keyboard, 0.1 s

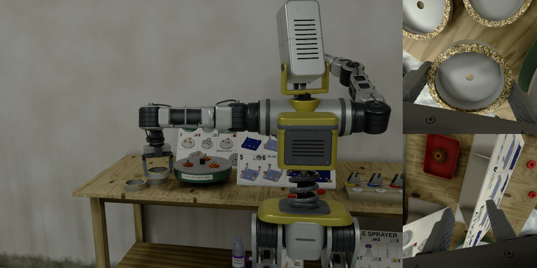R 437 231 1759, 0 100 1, 28 1 -96, 45. L -202 512 1611, 0 100 0, 96 0 28, 100. Base. Camera 594, -1 21 98, 100 3 0

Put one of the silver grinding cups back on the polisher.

L> d12 r15 w2 e2 x10
